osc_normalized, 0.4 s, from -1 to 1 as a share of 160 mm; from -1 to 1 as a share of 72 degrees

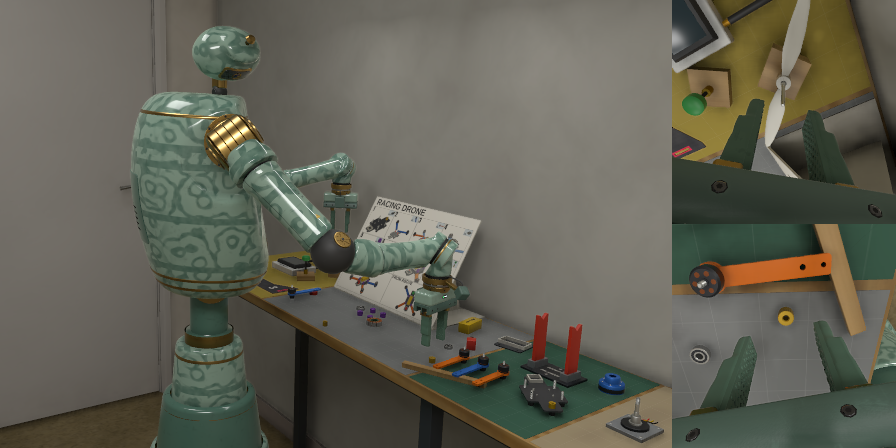R 489 -314 911, 0 1 -100, -86 -51 0, 49. L 481 450 1015, 0 1 -100, 94 -35 0, 34. Base. Camera -174 -1728 1483, 28 94 -20, 96 -28 3

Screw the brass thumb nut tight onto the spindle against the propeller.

[-0.002, -0.018, -0.188, -0.003, 0.000, 0.000, 0.41, 0.000, 0.000, 0.000, 0.000, 0.000, 0.000, 0.38, 0.000, 0.000, 0.000]
